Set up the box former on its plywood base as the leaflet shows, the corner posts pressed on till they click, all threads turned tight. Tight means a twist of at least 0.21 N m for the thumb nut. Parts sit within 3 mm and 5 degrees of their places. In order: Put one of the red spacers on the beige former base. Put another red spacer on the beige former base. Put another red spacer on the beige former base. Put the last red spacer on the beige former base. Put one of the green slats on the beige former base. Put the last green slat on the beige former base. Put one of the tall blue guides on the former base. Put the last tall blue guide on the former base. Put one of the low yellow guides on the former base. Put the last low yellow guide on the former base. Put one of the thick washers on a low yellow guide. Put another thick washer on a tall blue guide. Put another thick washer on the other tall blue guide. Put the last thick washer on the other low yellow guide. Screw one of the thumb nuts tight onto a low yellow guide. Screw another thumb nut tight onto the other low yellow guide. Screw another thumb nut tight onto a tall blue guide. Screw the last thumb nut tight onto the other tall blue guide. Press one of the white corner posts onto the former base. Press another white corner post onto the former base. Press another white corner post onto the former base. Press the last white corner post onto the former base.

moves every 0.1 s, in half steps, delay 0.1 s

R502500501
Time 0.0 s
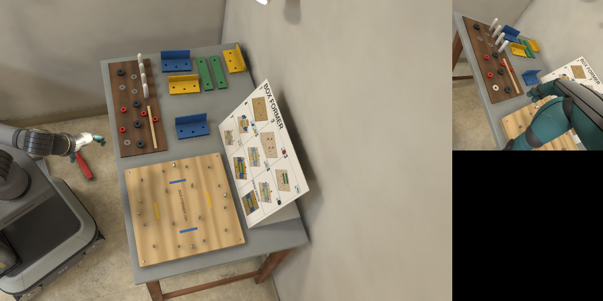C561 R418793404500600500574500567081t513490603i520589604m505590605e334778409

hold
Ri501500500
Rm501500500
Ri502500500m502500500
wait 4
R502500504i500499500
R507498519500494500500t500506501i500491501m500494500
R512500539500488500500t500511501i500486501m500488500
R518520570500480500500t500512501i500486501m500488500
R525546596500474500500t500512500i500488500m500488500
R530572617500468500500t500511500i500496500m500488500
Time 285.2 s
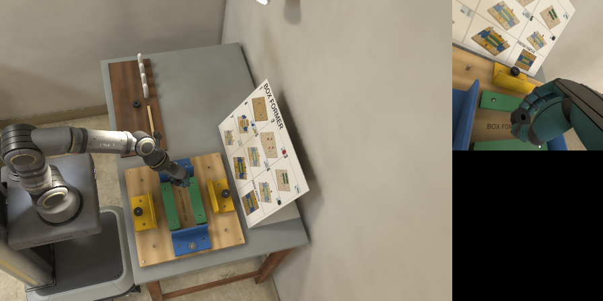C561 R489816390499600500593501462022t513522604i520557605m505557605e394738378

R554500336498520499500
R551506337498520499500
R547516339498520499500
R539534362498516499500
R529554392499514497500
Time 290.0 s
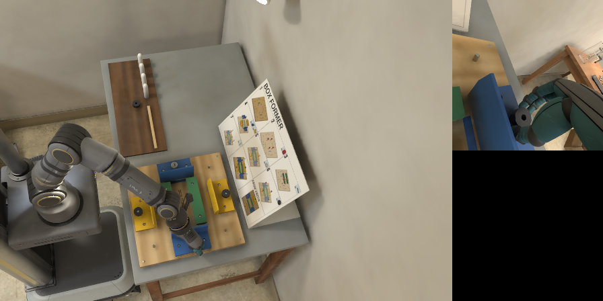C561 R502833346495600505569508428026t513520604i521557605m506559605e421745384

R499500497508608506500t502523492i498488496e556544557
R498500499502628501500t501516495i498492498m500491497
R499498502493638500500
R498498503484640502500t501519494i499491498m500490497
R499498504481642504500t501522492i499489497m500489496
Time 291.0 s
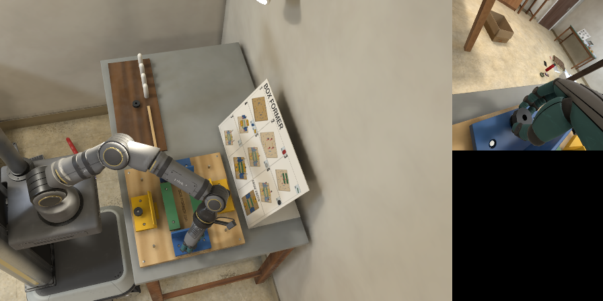C561 R503833346501600500420501440020t513524603i521556605m505558605e450777388

R496500502501558503500
hold
hold
hold
hold
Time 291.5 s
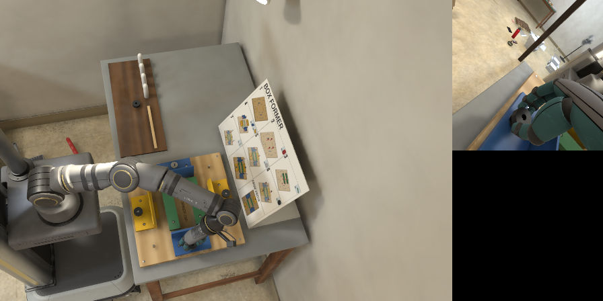C561 R502833346500600500404500470020t514524604i522555605m505557605e453782381

Rt501520494i497490497m500488496
Rt500507498i499496499m500496499
Rt500499500i500501500m500501500
Rt500499500
Rt500499500i500502500m500502500
R499500502500500500500t500499500i500502500m500502500
Rt500495500i500506500m500505500
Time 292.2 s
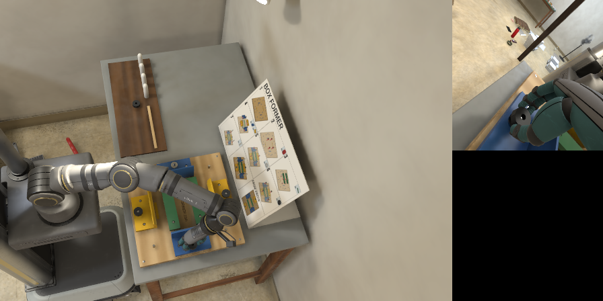C561 R502833346500600500404500470026t514520604i522558606m506559606e453782382

Rt499493500i499507499
Ri499505499m500503499
Rt499497500i499502500
Rt499500500
R495500497
R486500496
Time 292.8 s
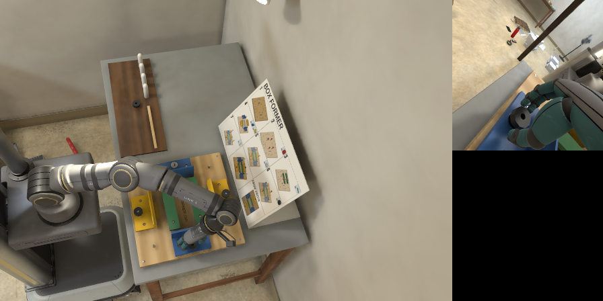C561 R502833346500600500404500471037t513514604i521564605m506564605e453782382

R480500494
R477502492
R482500483
R486500474
R486500471t501506500
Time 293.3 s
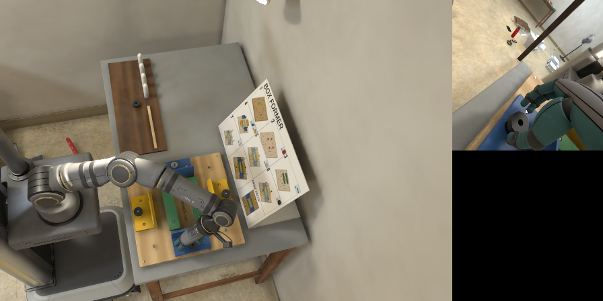C561 R499833345500600500404500470042t512509604i521564605m506564605e451779384

R480500469t502509500
R473500479t503513500
R466500489t503516500
R465500505t500519499
R469500518t496518498
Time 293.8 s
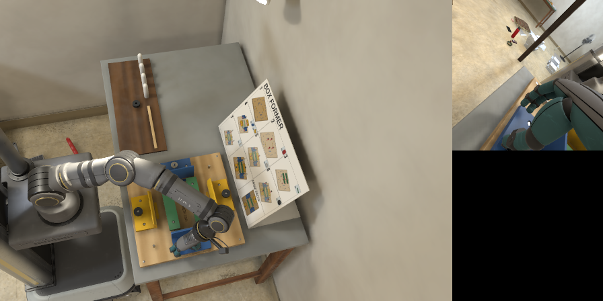C561 R496834340500600500404500471041t518510605i521564605m506564605e450775385

R480500530t494512498
R491500535t493505499
R505502532t495499500
R515500527t497495501
R525500517t499492501
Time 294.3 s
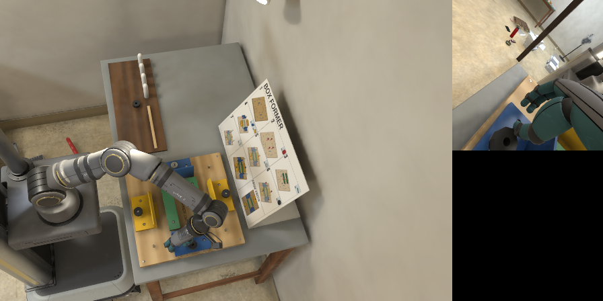C561 R493834345500600500404500471026t512525603i521564605m506564605e448773389

R530500506t501490501
R532502492t502488501
R529502481t504488501
R520500470t506489501
R508500462t509492501
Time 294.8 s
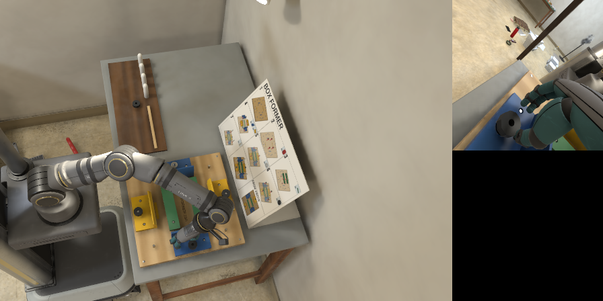C561 R498834347500600500405500470037t506514603i521564605m506564605e451778386

R494500462t510497501
R483500467t510503501
R474500478t508507501
R469500489t505510501
R469500503t501512500
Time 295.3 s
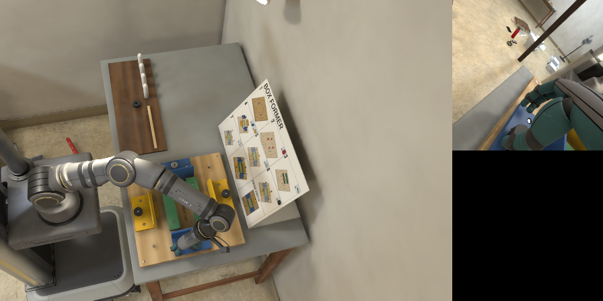C561 R497834341500600500404500470047t517505605i521564605m506564605e451777384

R473500515t498512500
R479500527t497511499
R491500535t494508499
R503500536t492503500
R515502532t490498500
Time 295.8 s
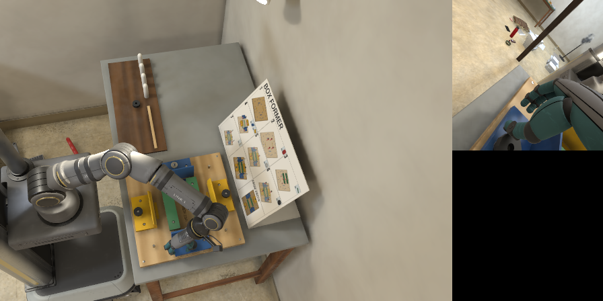C561 R492834344500600500404500471028t523523603i521564605m506564605e448773389

R526502522t488494501
R532502509t489490501
R534502496t492486501
R529502481t496484502
R521502473t501486501
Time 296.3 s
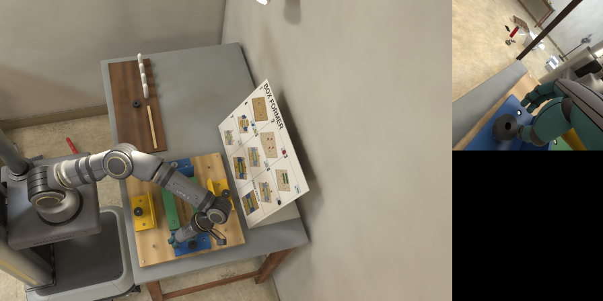C561 R496834347500600500404500471028t507524603i521564605m506564605e449775388

R509502465t505489501
R497502464t508494501
R485500468t510499501
R475500476t511504502
R468500486t511509501
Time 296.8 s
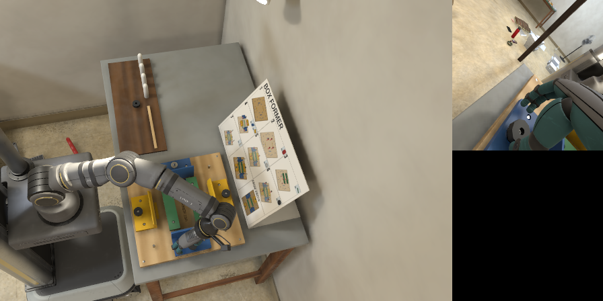C561 R498834342500600500405500470050t508502604i521564605m506564605e451777384

R466500501t508514501
R469500513t503518500
R478500526t498520500
R489500534t496515499
R502500537t493510499
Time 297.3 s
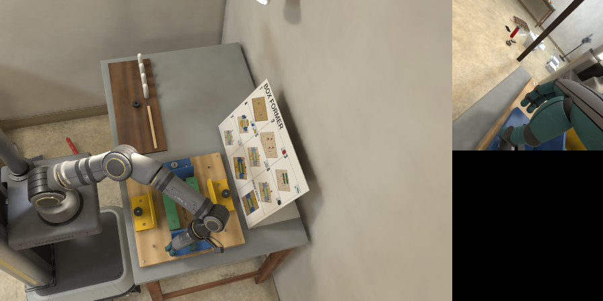C561 R493834342500600500404500471038t525513604i521564605m506564605e448773387

R515500532t492503500
R524502521t490497500
R532502509t488493501
R532502495t490488502
R530504484t494484502
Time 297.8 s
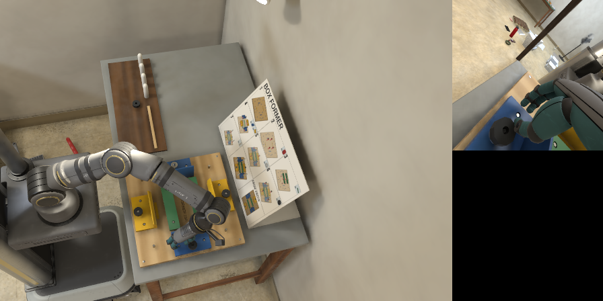C561 R495834347500600500404500471021t511530602i521564605m506564605e449775388

R522504471t499482502
R512502465t504484502
R498502463t508488502
R486500467t512495502
R475500476t514501502
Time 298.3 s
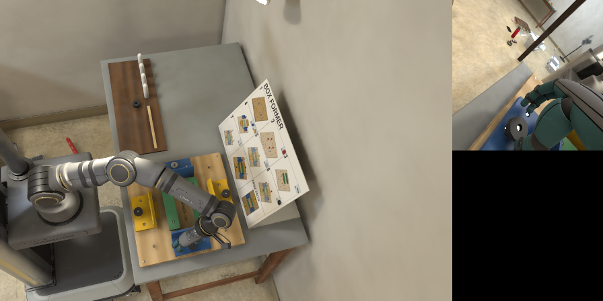C561 R498834343500600500405500470046t502505603i521564605m506564605e451778384

R468500486t514508501
R467500499t511514501
R469500513t505518500
R478500526t500519500
R488500533t497516499
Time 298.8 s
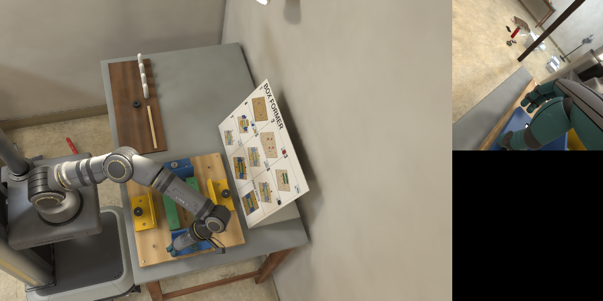C561 R494834341500600500404500471043t525508604i521564605m506564605e448773387

R502502537t492511499
R514502533t490505500
R526502522t490498501
R534502511t489493501
R536502497t489489502
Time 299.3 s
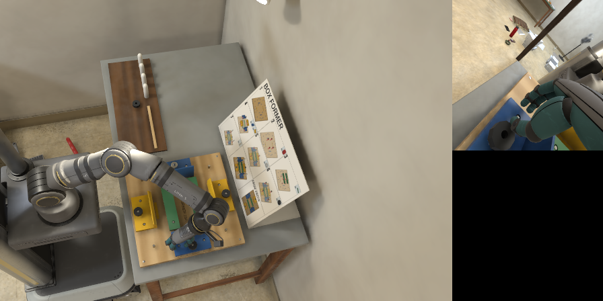C561 R494834347500600499404500471022t517530602i521564605m506564605e449774388

R535502487500496500500t492484502
R538502487500480500500t497481503
R539500492500456500500t502481503
R530498498501420498500t507486502
R518496502503384495500t507494501
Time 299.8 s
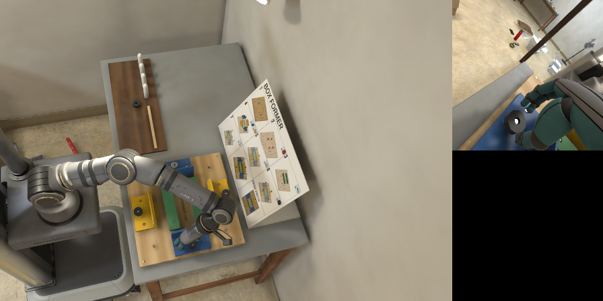C561 R501834346500600500409500460039t506512604i521564605m506564605e451778387

R506496502507360493500t505503500
R498498499513346492500t504506500
R497500498516342494500
R497500498517340497500t501503500
R499500502511338498500
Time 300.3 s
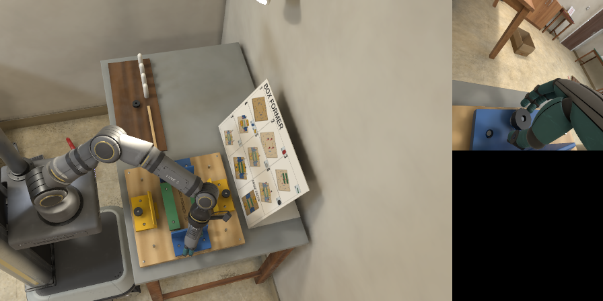C561 R503834346502600507465507407038t512513605i520564605m506564605e439762396

R499500502503346499500
R499498504498386499500
R499498502497432498500
R501498503
hold
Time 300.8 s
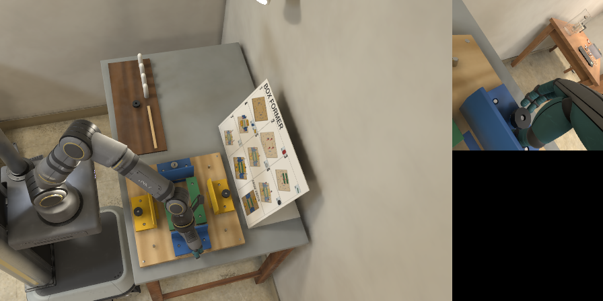C561 R502834346494599509552511415037t513514605i520564605m506564605e424748388

hold
hold
R500502500496454495500
R499502502492410490500
R497502501491386489500
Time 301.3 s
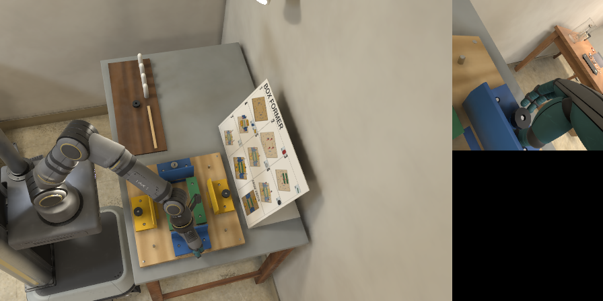C561 R502834346494600508561510421037t513515605i520564605m506564605e422746385

R497498501492388487500
R499494497493400488500e460486408
R501494496495404489500
R501494496498402492500
R502494497500398493500e489514408
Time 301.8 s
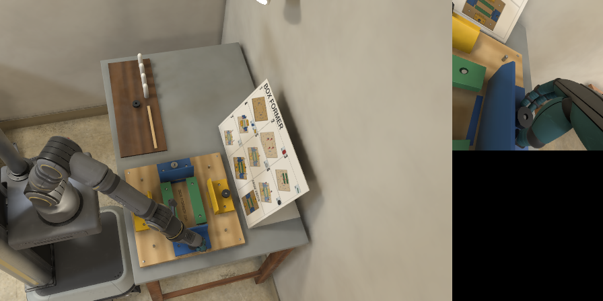C561 R501835346497600501596503473037t513515605i520564605m506564605e416743372

R504492498502386494500
R506492499503370495500
R506494499504354498500
R504496498504346498500
R501498496503366499500
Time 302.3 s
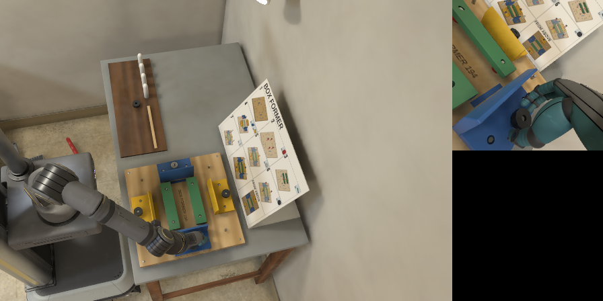C561 R502834346499600499583501555037t513515605i520564605m506564605e419751351

R498500496503410499500
hold
hold
hold
hold
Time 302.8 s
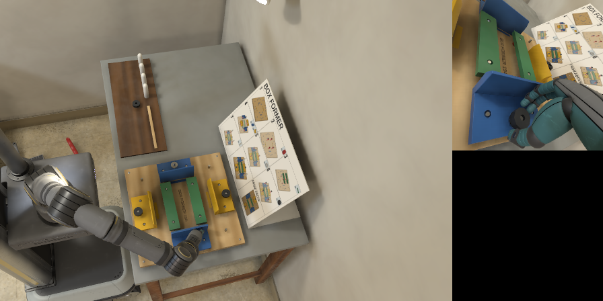C561 R502834346500600500547500588037t513515605i520564605m506564605e424757346

hold
Rt500505500i500495500m500495500
R500502500500502500500
R500502500500506500500t500505500i500495500
R500500500500512500500t500505500i499495500m500495500
R500500500500530500500t500504500i500495500
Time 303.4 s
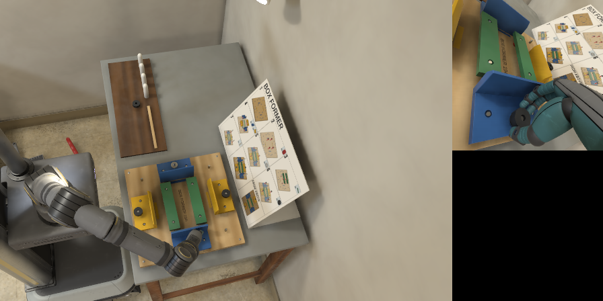C561 R502834346500600500548500588027t513519605i520559605m506559605e424757346

R502498501500550500500t500500499i500495500m500495500
R502500501500584500500t500506498i500497499m500498499
R500500500500612500500t502517495i499493498m499493497
R498500499500634500500t503527491i498490496m499489495
R498500499500640500500t504529490i498488496m499488495
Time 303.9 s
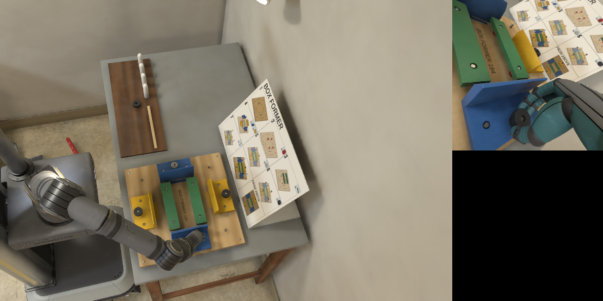C561 R502834346500600500576500565023t512520604i521555605m506556605e419751351

R498500499499630502500
R500500500499614502500m500487495
R500498500500600500500i497488496
R502500501501594503500m499485494
R501500498502592504500e522502589
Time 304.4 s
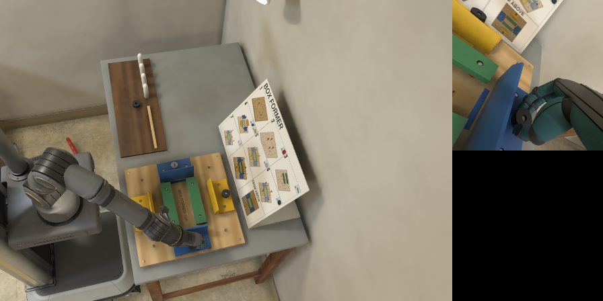C561 R502834346498600501599502483020t510523604i521555605m506558605e416743371

R502498497503592507500
R502498494505602511500t510525490
R500498493507620514500
R500498493508636513500
R497498493505646511500t513526490
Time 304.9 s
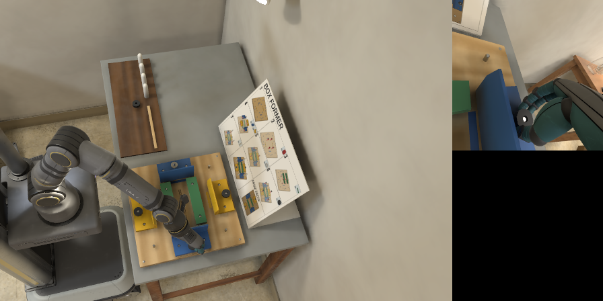C561 R503834347495600509568509427020t506524604i520554605m505559605e423747387

R495498497498650506500
R494498498491652503500t517526489m499483493e579580555
R493498500485644504500
R497498505484628506500t520527489i497489496
R497498505486598507500
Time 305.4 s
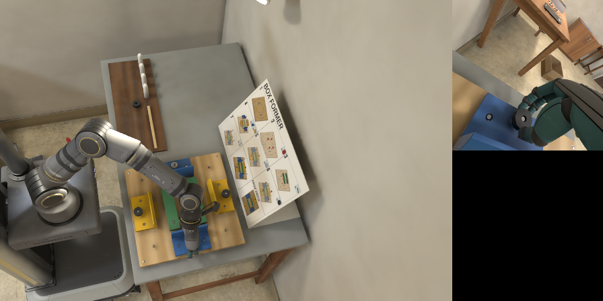C561 R503834346502600510489510401018t502525603i521553605m505557605e434757396

R499498504491562506500t524525489i496487495m500486494
hold
Rt513521492i497487496m501490496
hold
hold
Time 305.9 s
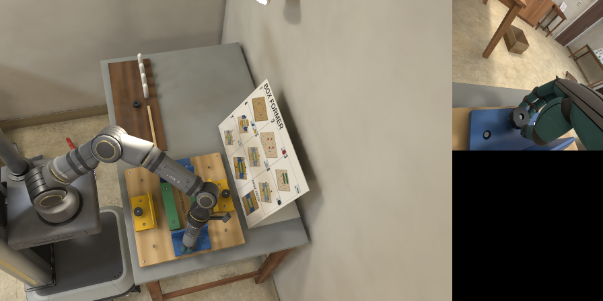C561 R501834346502600502449503414013t501529601i521555605m504554604e442766397

hold
Rt514516495i497490497m500492497
R506496502t511501501i499500500m500503500
Rt508484503i499512500m500514501
Rt507478503i500516500m500518501
R504494498t509476502i500516500m500517501
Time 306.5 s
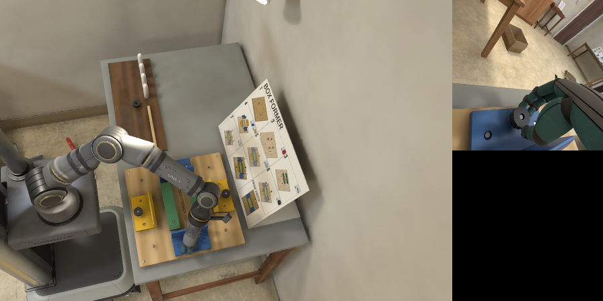C561 R502834346502600502448503414027t505522603i520562605m505562605e442766397

R500488500t507486501i500509500m500508500
R498466499t505495500i499503500
R499442502m500499500
R493418517500494500500i500499500
R482408541500488500500i500499500
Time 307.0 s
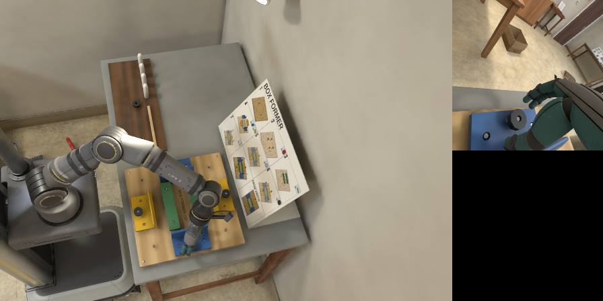C561 R502829346502600503448503414055t513505604i520573605m505573605e440764396

R464422579502474501500
R448446614503462499500
R437474641503454499500
R431490654503450499500
R429500660503450502500
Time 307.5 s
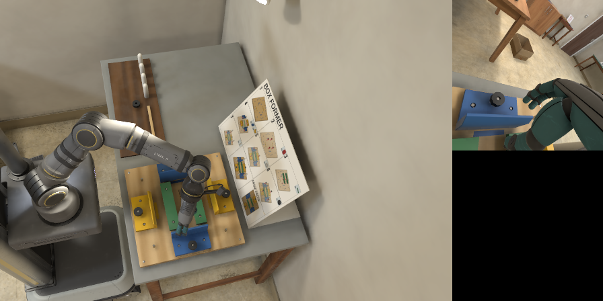C561 R495817364502600504466504406054t513506604i520573605m505573605e422751403

R429504660503448502500
R429506660503448502500
R429506660504448501500
R429508660504448501500
R429510660504448501500
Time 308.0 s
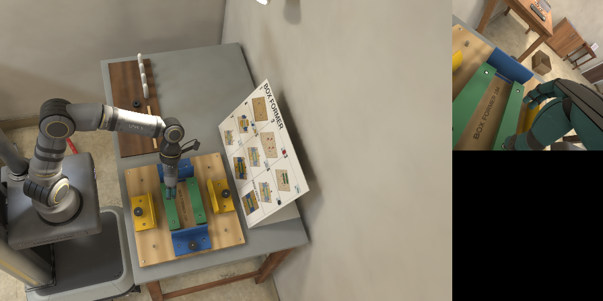C561 R483817391501600506496506400054t513506604i520573605m505573605e408744402

R430512658503448502500
R430512658503450502500
R429514657503450502500
R429514657503450502500
R429516660505448503500
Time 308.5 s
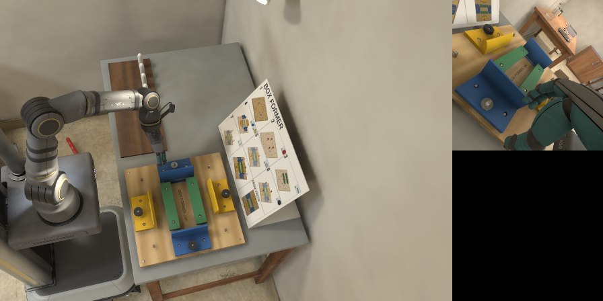C561 R468820425498600507533507406054t513506604i520573605m505573605e399742403

R429518660505448503500
R429520660505448503500e475526555
R430522658503448502500
R430524658503448502500
R433528655503450502500
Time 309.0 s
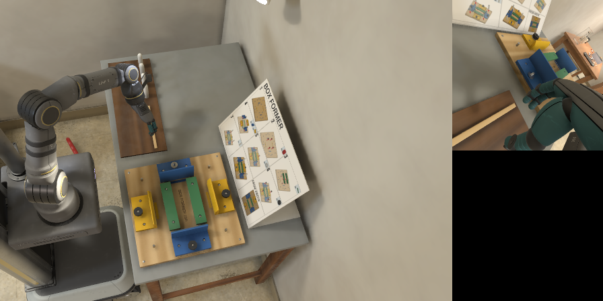C561 R455823455494600507562510422054t513506604i520573605m505573605e395747413

R436530642503454502500
R444534626503458502500
R457540596503468502500
R472542568503476502500
R484532538
